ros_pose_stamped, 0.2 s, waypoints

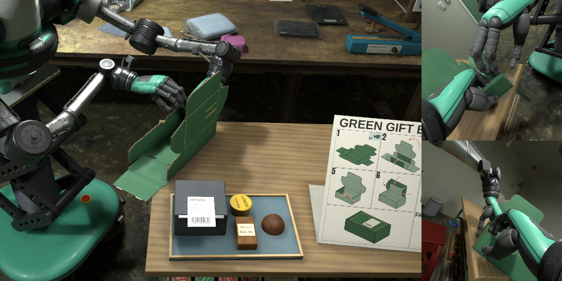R 499 129 888, 67 9 -74, 73 9 67, 43, tips 15 14 124, 20 64 123, 4 80 126, -12 80 122, -28 82 109. L 567 135 848, -1 -3 -100, 26 97 -3, 3, tips 16 -38 124, 20 -56 125, 4 -55 125, -12 -53 121, -28 -52 109. Base. Camera 976 -828 1639, -27 72 -64, 92 39 6
right_pose: {position: {x: 0.4994, y: 0.1291, z: 0.8877}, orientation: {x: 0.616, y: 0.700, z: 0.275, w: 0.235}}
right_gripper: {position: 0.0426}
right_thumb: {thumb_x: 0.0153, thumb_y: 0.0144, thumb_z: 0.1240}
right_index: {index_x: 0.0198, index_y: 0.0644, index_z: 0.1231}
right_middle: {middle_x: 0.0039, middle_y: 0.0796, middle_z: 0.1257}
right_ring: {ring_x: -0.0122, ring_y: 0.0800, ring_z: 0.1220}
right_little: {little_x: -0.0277, little_y: 0.0820, little_z: 0.1089}
left_pose: {position: {x: 0.5673, y: 0.1352, z: 0.8480}, orientation: {x: -0.131, y: -0.991, z: 0.017, w: 0.004}}
left_gripper: {position: 0.0028}
left_thumb: {thumb_x: 0.0159, thumb_y: -0.0378, thumb_z: 0.1240}
left_index: {index_x: 0.0197, index_y: -0.0564, index_z: 0.1250}
left_middle: {middle_x: 0.0042, middle_y: -0.0549, middle_z: 0.1254}
left_ring: {ring_x: -0.0122, ring_y: -0.0531, ring_z: 0.1214}
left_little: {little_x: -0.0277, little_y: -0.0524, little_z: 0.1091}
base: {forward: 0.0000, left: 0.0000, turn_left: 0.000}

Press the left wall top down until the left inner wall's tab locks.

right_pose: {position: {x: 0.4990, y: 0.1281, z: 0.8781}, orientation: {x: 0.617, y: 0.702, z: 0.268, w: 0.233}}
right_gripper: {position: 0.0411}
right_thumb: {thumb_x: 0.0153, thumb_y: 0.0143, thumb_z: 0.1239}
right_index: {index_x: 0.0198, index_y: 0.0624, index_z: 0.1231}
right_ring: {ring_x: -0.0122, ring_y: 0.0802, ring_z: 0.1220}
right_little: {little_x: -0.0280, little_y: 0.0814, little_z: 0.1088}
left_pose: {position: {x: 0.5691, y: 0.1351, z: 0.8463}, orientation: {x: -0.128, y: -0.992, z: 0.016, w: 0.004}}
left_gripper: {position: 0.0000}
left_thumb: {thumb_x: 0.0184, thumb_y: -0.0724, thumb_z: 0.1063}
left_index: {index_x: 0.0196, index_y: -0.0375, index_z: 0.1161}
left_middle: {middle_x: 0.0050, middle_y: -0.0450, middle_z: 0.1212}
left_ring: {ring_x: -0.0114, ring_y: -0.0471, ring_z: 0.1186}
left_little: {little_x: -0.0275, little_y: -0.0521, little_z: 0.1091}
base: {forward: 0.0001, left: -0.0001, turn_left: 0.000}
